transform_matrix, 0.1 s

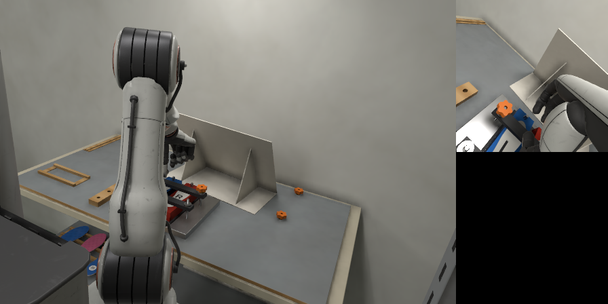R 587 298 122, 3 0 -100, 97 22 3, 24, tips 24 35 155, 24 98 157, 9 62 105, -14 57 94, -30 55 84. Base. Camera -322 -315 683, 84 37 -39, 45 -89 11
matrix: -0.224 0.974 0.034 0.587 0.975 0.224 0.002 0.298 -0.006 0.034 -0.999 0.122; gripper: 0.024; thumb: 0.024 0.035 0.155; index: 0.024 0.098 0.157; middle: 0.009 0.062 0.105; ring: -0.014 0.057 0.094; little: -0.030 0.055 0.084
base: 0.000 0.000 0.000

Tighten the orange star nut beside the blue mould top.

matrix: -0.365 0.930 0.032 0.586 0.931 0.365 0.018 0.335 0.005 0.037 -0.999 0.120; thumb: 0.023 0.035 0.155; index: 0.024 0.099 0.157; ring: -0.014 0.058 0.093; little: -0.031 0.056 0.084
